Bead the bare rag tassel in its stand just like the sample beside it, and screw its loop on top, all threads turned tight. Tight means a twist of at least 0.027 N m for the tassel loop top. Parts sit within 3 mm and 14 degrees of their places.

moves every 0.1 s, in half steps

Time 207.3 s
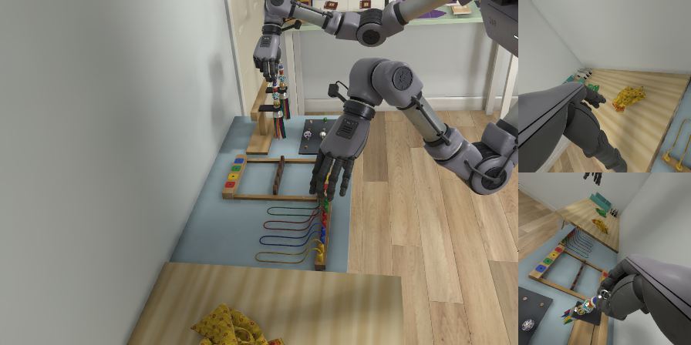C535 R493664618500600500463500407005t515536624i521558625m505554624r488542556l473539552e574631619 L522650455491600499561506579096t515512623i526395624m505394625r484394622l460398603e602657461

R500502500500540500500
R500502500500570500500
R500502500500596500500
R502502498500606500500t501511497i499492497
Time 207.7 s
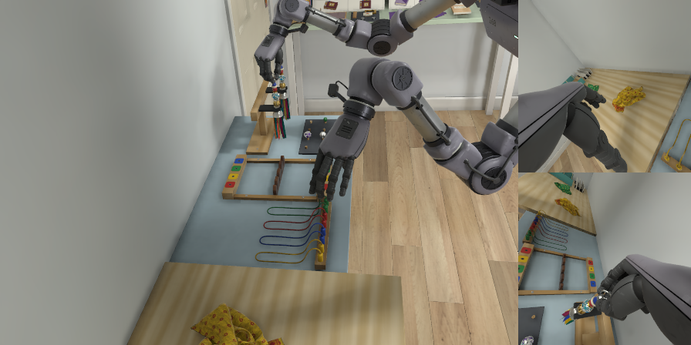C535 R493664618500600500424500435005t515536624i521558625m505554624r488543556l472540551e584642620 L522650455491600499561506579096t515512623i526395624m505394625r484394622l460398603e602657461

R502502498500608500500t501512496m500497498
R500502498500610500500t501513496i499491497m500496498
R500502498500610500500t502513496
R500502498502610500500
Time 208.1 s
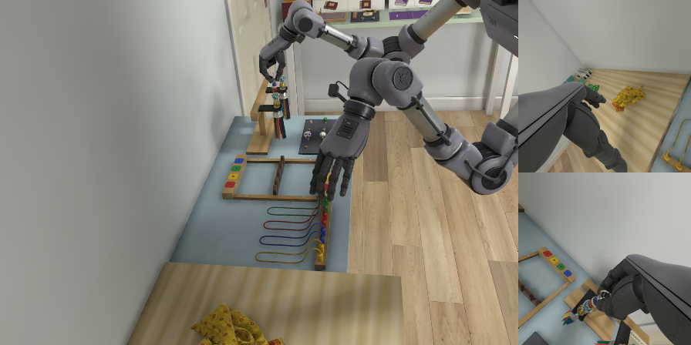C535 R493664618500600499400500498004t514536624i521557625m505553624r488543556l472540551e589652608 L522650455491600499561506579096t515512623i526395624m505394625r484394622l460398603e602657461

R500502500502608500500
R500502498502610498500
R500502498502608498500
R500502498502610498500
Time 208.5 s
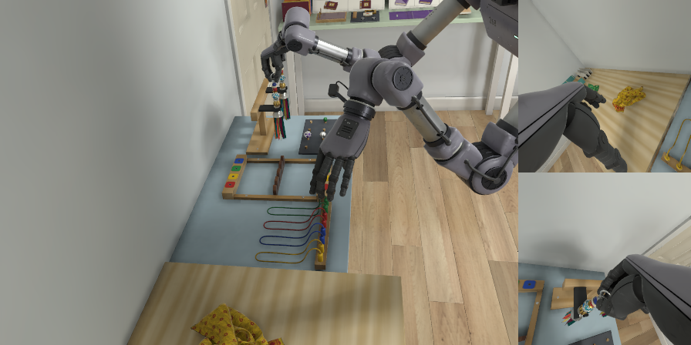C535 R493664618499600498436501577004t514537624i521557625m505553624r488543556l472540551e582650591 L522650455491600499561507579096t515512623i526395624m505394625r484394622l460398603e602657461

R500502498502610498500
R500502498501608496500
R500502498501604496500
R500502500502584498500t503513496m500497499
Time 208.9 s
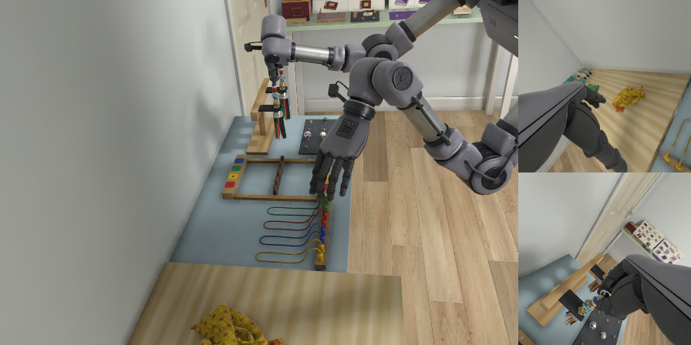C535 R493664618499600499509501600004t514536624i521557625m505553624r488543556l472540551e570635584 L522650455491600499561507579096t515512623i526395624m505394625r484394622l460398603e602657461

R502502500502562498500
R502502500500532498500
hold
hold
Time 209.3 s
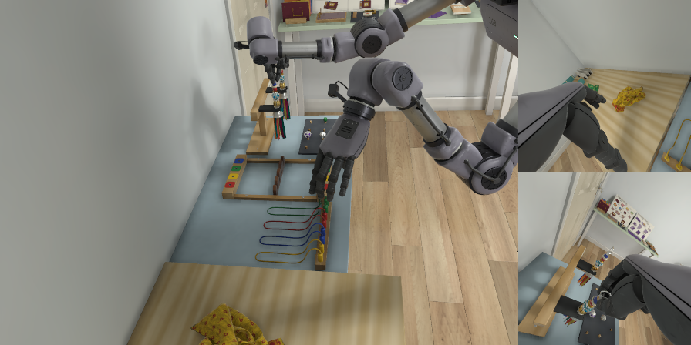C535 R493664618500600500537500593004t513536624i521557625m505554624r488543556l472540551e564625584 L522650455491600499561507579096t515512623i526395624m505394625r484394622l460398603e602657461

Rt504512496
R500502500500498500500t502506498i500496498m500499499
Rt499500500i500501500m500501500
R498500500500496500500t500499500
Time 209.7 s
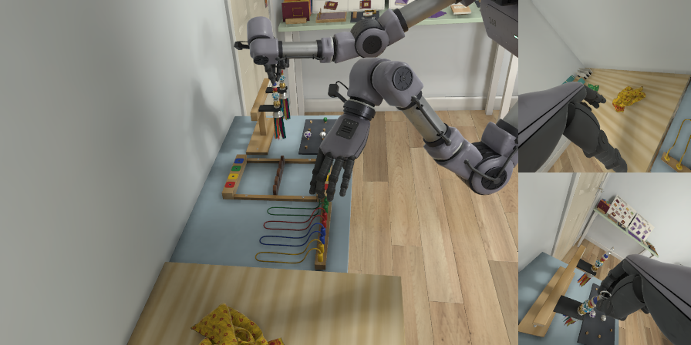C535 R493664618500600500537500593006t513535624i521558625m505555624r488543556l472540551e564625584 L522650455491600499561506579096t515512623i526395624m505394625r484394622l460398603e602657461

Ri500501500m500501500
R498500502500494500500t501499500i500501500m500501500
R498500502500488500500t500499500i500502500m500502500
R498500502500472500500t500495500i500505500m500507501r500500501l500500501
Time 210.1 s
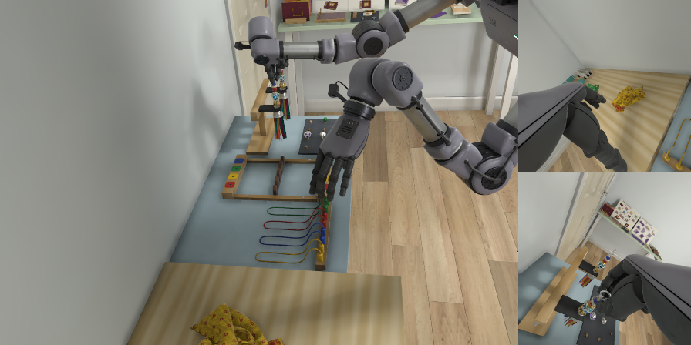C535 R492664618500600500530500595010t513533624i522560625m505556624r488543556l472540551e565627584 L522650455491600499561506579096t515512623i526395624m505394625r484394622l460398603e602657461

R498500500500452500500t501496500m500507501r500499505l500499504
R500500498498426500500l501498505
R500500498500406500500r500499505l500498505
R502500500500396502500t501500500m500501500r500499505l500499504
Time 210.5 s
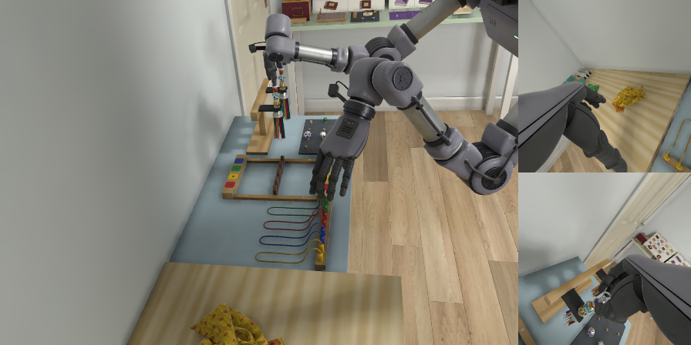C535 R492664618500600500473501596018t514530624i522564625m505563625r488542561l473537557e573641585 L522650455491600499561506579096t515512623i526395624m505394625r484394622l460398603e602657461

R502500500500392502500r500499505l500500503
R502500500500392500500r500499504
R500500498500394500500
R500498498500392500500
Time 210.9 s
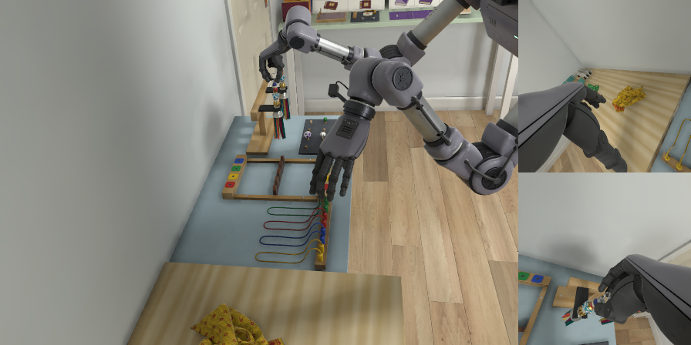C535 R492664618501600500413500549019t515530624i522564625m505563625r489540566l473538559e585652595 L522650455491600499561506579096t515512623i526395624m505394625r484394622l460398603e602657461

R500498500498394500500
R500500500498392500500
R502500502498392500500
R502500502498392500500
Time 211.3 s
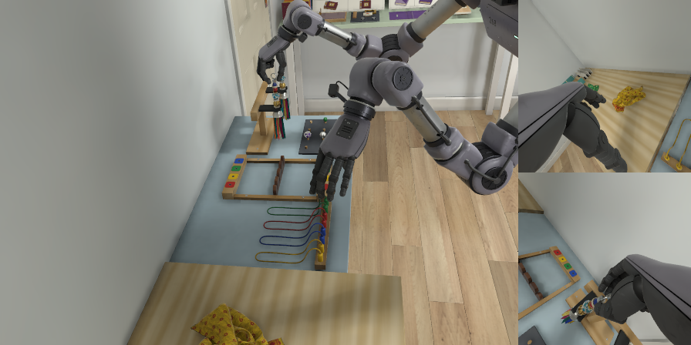C535 R493664618500600501401500483019t515530624i522564625m505563625r489540566l473538559e588650613 L522650455491600499561506579096t515512623i526395624m505394625r484394622l460398603e602657461

R500498502498392498500
R500498502498394498500
R500498502496396499500
R500498502496414501500
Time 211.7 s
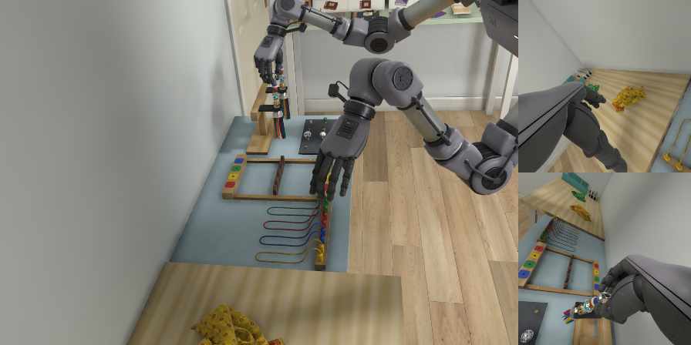C535 R493664618500600500449500414019t515530624i522564625m505563625r489540566l473538559e579638620 L522650455491600499561507579096t515512623i526395624m505394625r484394622l460398603e602657461

R500496502498436500500
R502498500500466500500
hold
hold
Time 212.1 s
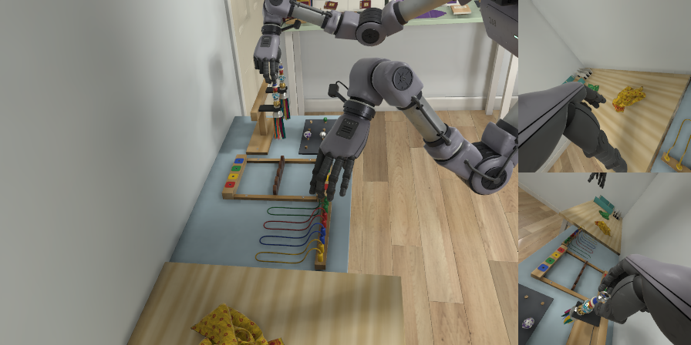C535 R493664618500600500469500405019t515530624i522564625m505563625r489540566l473538559e573630618 L522650455491600499561507579096t515512623i526395624m505394625r484394622l460398603e602657461

hold
Rt500502500i500499500m500498500
Rt500505500i500496500m500495500
Ri500496500m500495500
Rt500505500i500495500m500495500
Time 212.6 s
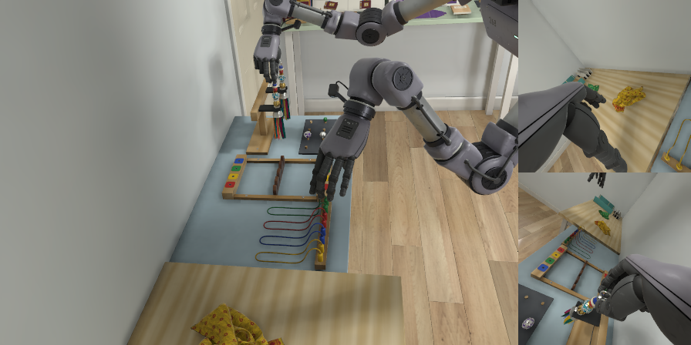C535 R493664618500600500468500405010t515534624i522560625m505558625r489540566l473538559e573630618 L522650455491600499561506579096t515512623i526395624m505394625r484394622l460398603e602657461

Rt500504500i500495500m500495500
Rt500502500i500495500m500495500
Rt500499500i500500499m500494500
Rt501505498i500498499m500499499
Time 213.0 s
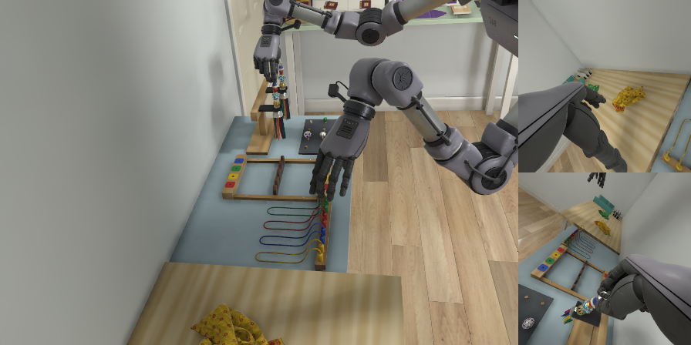C535 R493663618500600500468500405007t515533625i521558625m505553626r489540566l473538559e573630618 L522650455491600499561507579096t515512623i526395624m505394625r484394622l460398603e602657461

Rt502512497i500496499m500498498r500500498l500500499
Rt501514496i500494499r500500497l500500497
Rt501511497m500496498r500500497
R502502500i499493498r500500497l500500498
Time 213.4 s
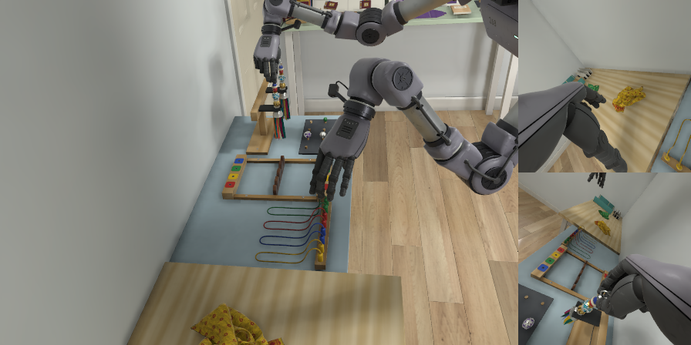C535 R493664618500600500468500405005t515537624i521558626m505555625r489540563l473538556e573630618 L522650455491600499561507579096t515512623i526395624m505394625r484394622l460398603e602657461

Rr500500497l500500498
Ri499493497r500500497l500500498
Rt502511496r500500497l500500498
Rm500495497r500501497l500501498
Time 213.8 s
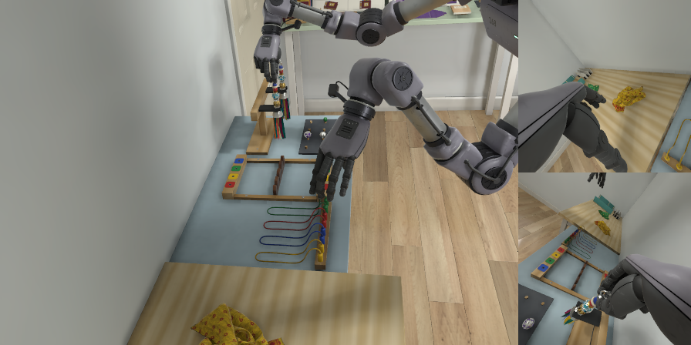C535 R493664618500600500468500405004t515537624i521558625m505554625r489540559l473538554e573630618 L522650455491600499561507579096t515512623i526395624m505394625r484394622l460398603e602657461

Rr500501497l500501498
Rl500501498
R500500500t502512496i499493498m500496498r500501498l500501498
Rt502515495i499492497m500495498
R500500500500506500500t503522492i499488496m500492496l500501499
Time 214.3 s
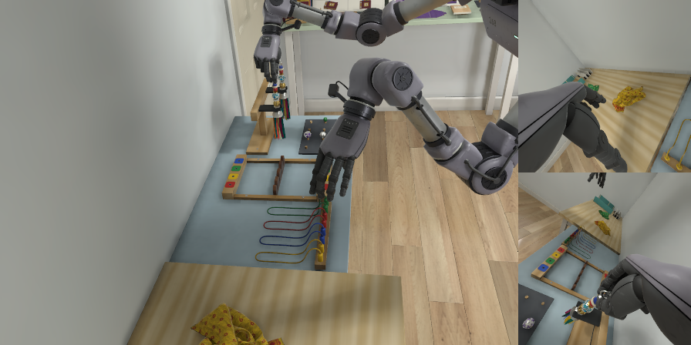C535 R493664618500600500468500405004t515537624i521558625m505554625r488542556l472539551e573630618 L522650455491600499561507579096t515512623i526395624m505394625r484394622l460398603e602657461

R500502500500514500500t503522491i499487495m500491495r500501500
R502502500500526500500t503522491
R502502500500534500500t504523490i499485494m500490495
R502502500500530500500t505524490i499484494
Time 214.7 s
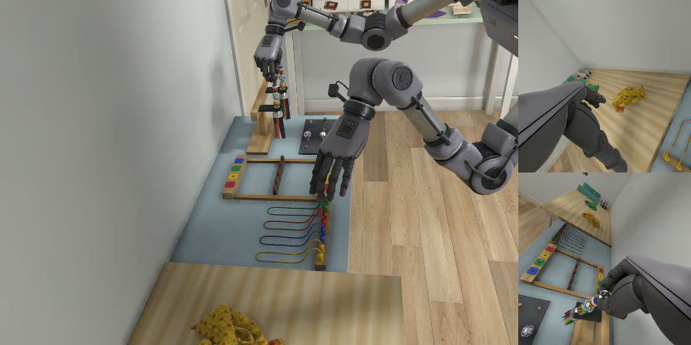C535 R494664618500600500450500413002t513538624i521558625m505553624r488543556l472540551e577635620 L522650455491600499561506579096t515512623i526395624m505394625r484394622l460398603e602657461

R500502500500524500500t505525489
R500502500500528500500
R500502500500534500500
R500502500500538500500t505521491i499486494m500492496
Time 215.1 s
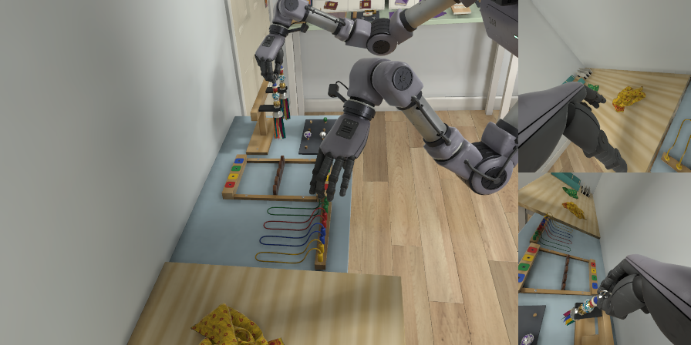C535 R493664618500600500433500426002t513538624i521558626m505553624r488543556l472540551e582640621 L522650455491600499561506579096t515512623i526395624m505394625r484394622l460398603e602657461

R500502500500540500500t506523490i499485493m500491495
R500502500500540500500t506525489i499484493m500490495
R500502500500540500500t506523491i499486495m500492496
R502502500500536500500t507525489i499485494m500490495
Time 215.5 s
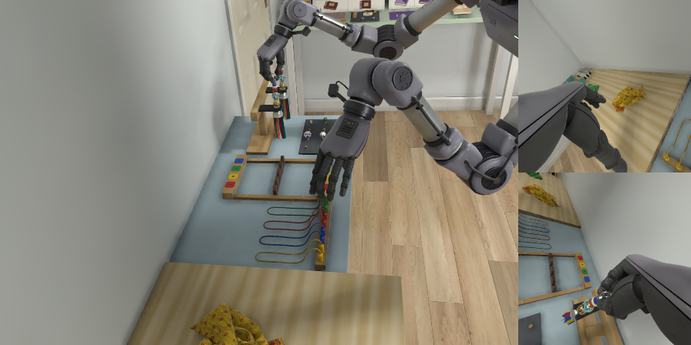C535 R493664618500600500414499448003t513538624i521557625m505554625r488543556l472540551e586645620 L522650455491600499561506579096t515512623i526395624m505394625r484394622l460398603e602657461

R502504498500528500500
R500504498500516500500
hold
hold
hold
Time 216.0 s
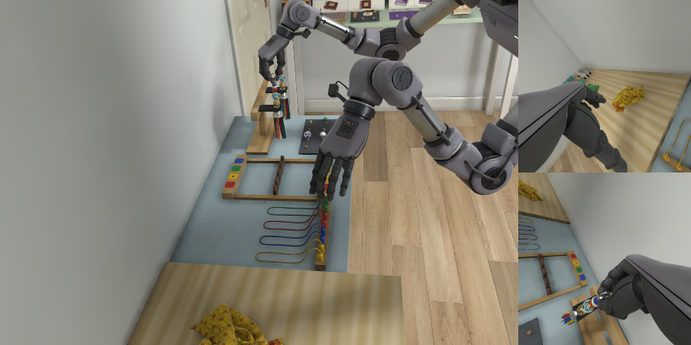C535 R493664618499600500410499457003t512538624i521557625m505554625r488543556l472540551e588647619 L522650455491600499561507579096t515512623i526395624m505394625r484394622l460398603e602657461

Rt508524490
Rt504512496i499493498m500495498
Rt500499500i500501500m500500501
Rm500501500
Ri500501500
Rt501500500i500501500m500501500
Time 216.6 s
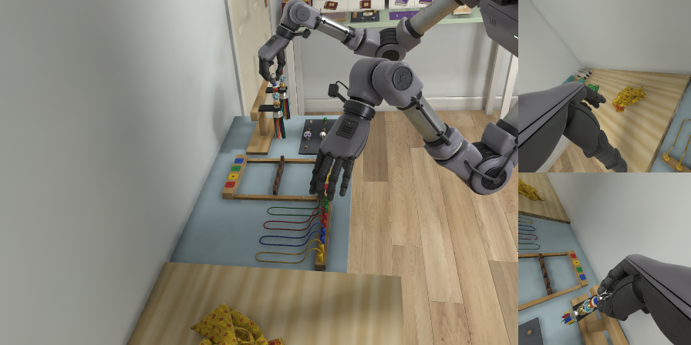C535 R493664618499600500410499457007t512535624i521559626m505556625r488543556l472540551e588647619 L522650455491600499561506579096t515512623i526395624m505394625r484394622l460398603e602657461

Rt501499500i500502500m500502500
Rt501495500i501505500m500507500r500500501l500500501
Rt502492500i501508500m500511500r500498505l500499504
Rt502494500i501506500m500508500r500499505l501498505
Rt502497500i500502500r500499505l501498506
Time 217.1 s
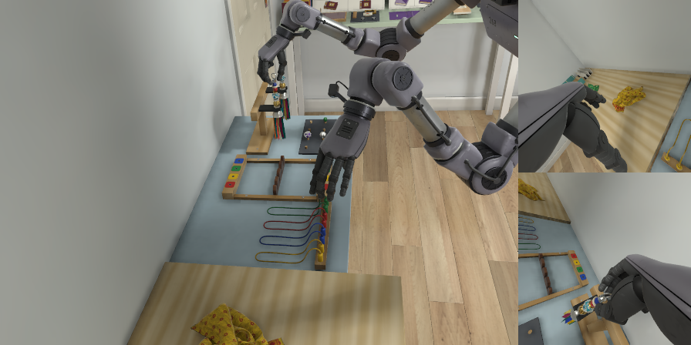C535 R493664618500600500410499457022t514529624i522566625m505565625r488541560l473539554e588647619 L522650455491600499561507579096t515512623i526395624m505394625r484394622l460398603e602657461

Rr500499505
Rl500500503
Rr500499503
Rl500500501
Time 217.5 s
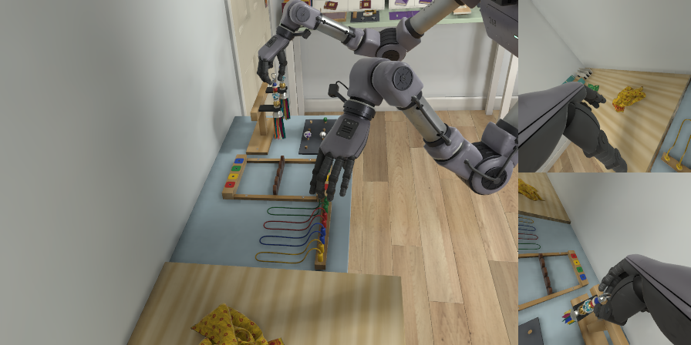C535 R493664618499600500410499457023t515528624i522565625m505566625r489540566l473538559e588647619 L522650455491600499561507579096t515512623i526395624m505394625r484394622l460398603e602657461

hold
hold
R500486500t500498500i500503500m500502500
R500470502t500494500i501506500m500506500
R502452502t500492500i501508500m500508500
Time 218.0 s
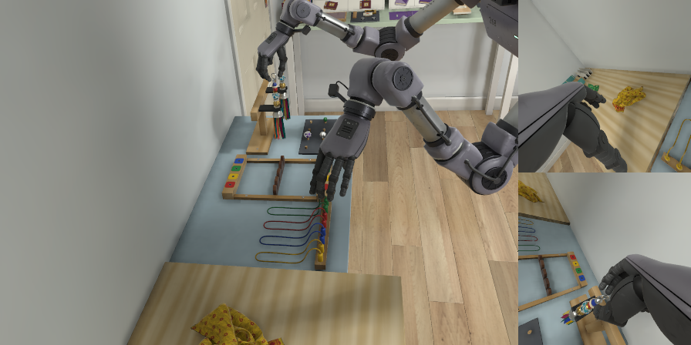C535 R493661618499600500410499457028t515526624i522568625m505568625r489540566l473538559e587646619 L522650455491600499561507579096t515512623i526395624m505394625r484394622l460398603e602657461

R505446503500504498500
R516460507492526500500
R527484513482548501500
R536502518478560502500
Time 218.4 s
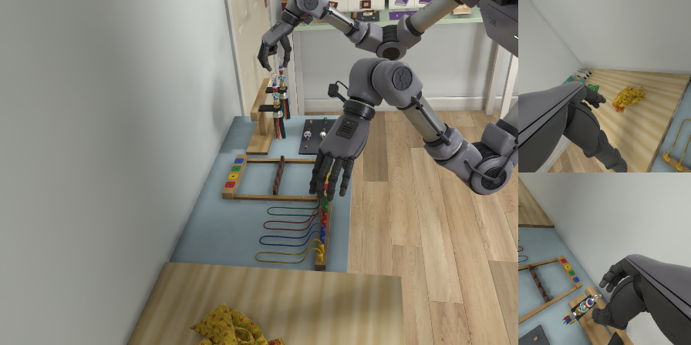C535 R497653619499600494403497474039t515520624i523574625m505574625r489540566l473538559e590646623 L522650455491600499561506579096t515512623i526395624m505394625r484394622l460398603e602657461

R536504518476564503500
R536504518478564502500
R538504517478562502500
R540504517476564503500
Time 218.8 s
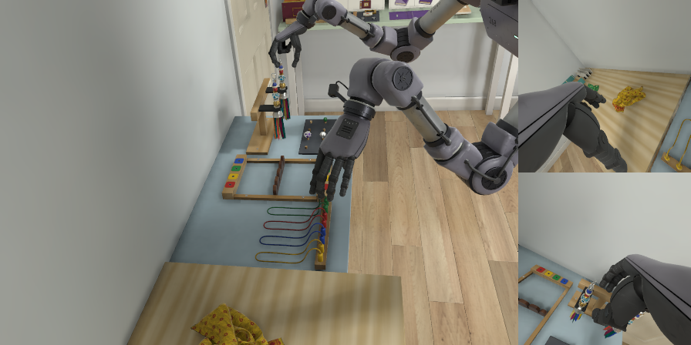C535 R505654623489597478404495527039t515520624i523574625m505574625r489540566l473538559e602652629 L522650455491600499561506579096t515512623i526395624m505394625r484394622l460398603e602657461

R540504517476564501500
R538506517478562500500
R536504516478560502500
R531504512482550501500
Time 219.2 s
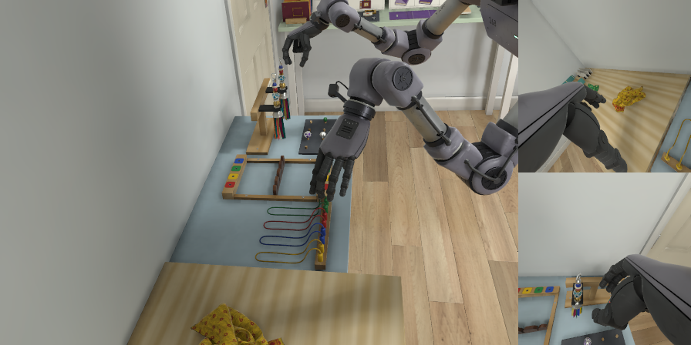C535 R513655626476592470425502566039t515520624i523574625m505574625r489540566l473538559e611655631 L522650455491600499561506579096t515512623i526395624m505394625r484394622l460398603e602657461

R522504510488538500500
R511502506492522500500
hold
hold
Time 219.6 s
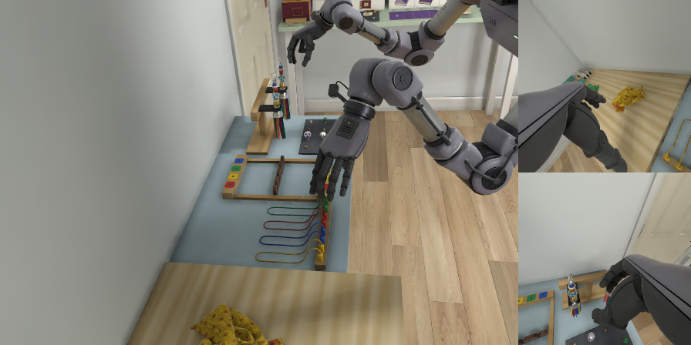C535 R515655627472591469435505576039t515520624i523574625m505574625r489540566l473538559e613656630 L522650455491600499561506579096t515512623i526395624m505394625r484394622l460398603e602657461

hold
hold
hold
hold
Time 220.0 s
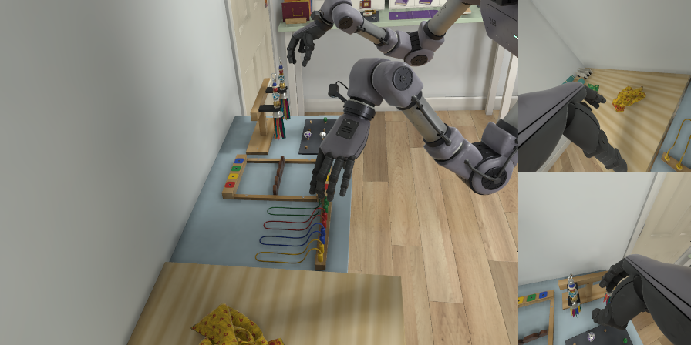C535 R515655627472591469435505576039t515520624i523574625m505574625r489540566l473538559e613656630 L522650455491600499561507579096t515512623i526395624m505394625r484394622l460398603e602657461

hold
hold
hold
hold
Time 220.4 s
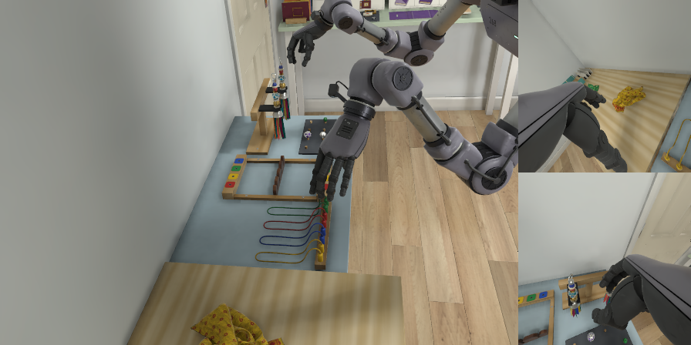C535 R515655627472591469435505576039t515520624i523574625m505574625r489540566l473538559e613656630 L522650455491600499561506579096t515512623i526395624m505394625r484394622l460398603e602657461

done
